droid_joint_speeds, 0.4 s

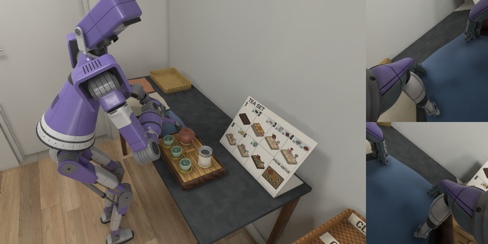R joints 44 27 -64 119 -6 -86 66, 390 -34 773, 2 -1 -100, 100 1 2, 96, tips 15 -11 122, 21 106 124, 4 107 126, -12 107 121. L joints 22 36 -35 126 -1 -74 49, 386 150 774, 2 0 -100, -100 -1 -2, 96, tips 16 11 123, 21 -106 124, 4 -108 125, -12 -107 122. Torso joints 442. Base. Camera -50 -1039 1636, 38 72 -59, 89 -45 3

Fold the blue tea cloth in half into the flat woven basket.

[0.01, -0.01, 0.01, 0.00, 0.02, -0.02, -0.01, 0.20, -0.004, 0.023, 0.003, 0.000, -0.030, 0.004, -0.003, -0.033, -0.002, 0.000, -0.035, 0.000, 0.00, 0.00, 0.00, 0.00, -0.01, 0.00, 0.00, 0.13, -0.008, -0.007, 0.004, -0.001, 0.038, 0.003, -0.001, 0.029, -0.001, 0.000, 0.030, 0.000, 0.000, 0.000, 0.000, 0.000]
